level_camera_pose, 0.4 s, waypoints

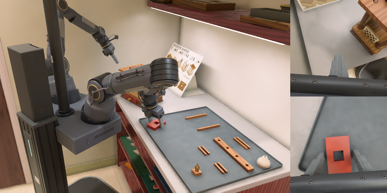R 64 683 1140, 23 94 25, 73 0 -69, 69. L -185 520 1666, 50 86 2, -4 4 -100, 0. Base. Camera 707, 0 42 91, 100 -1 0
R516671535523594525573500431069 L454630666550586502496504400000 B500500500

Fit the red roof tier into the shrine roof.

R516671535523594525573500432029
